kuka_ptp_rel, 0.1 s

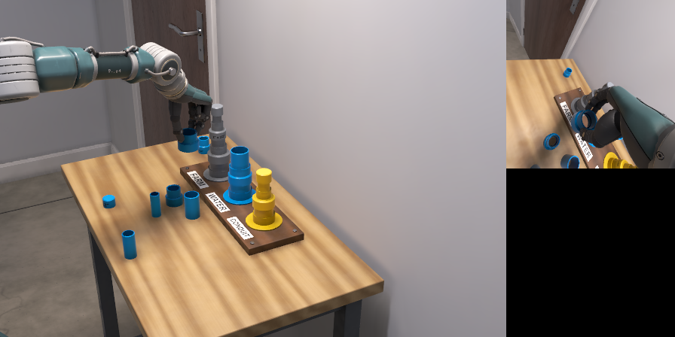R joints 26 116 -38 102 120 -41 -13, 427 -501 168, 0 1 -100, 100 7 0, 34, tips 15 21 124, 24 69 125, 6 70 125, -10 43 56, -22 41 51. Torso joints 576. Base. Camera -598 -1414 796, 72 51 -47, 58 -82 -1

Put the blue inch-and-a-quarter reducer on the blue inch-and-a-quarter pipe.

PTP_REL {A1 -1.93, A2 -2.43, A3 4.15, A4 -5.74, A5 0.20, A6 -4.06, A7 -2.67}
GRIP(18.8)
SET_thumb({thumb_x -0.9, thumb_y -0.9, thumb_z 0.6})
SET_torso({t1 -1.5})
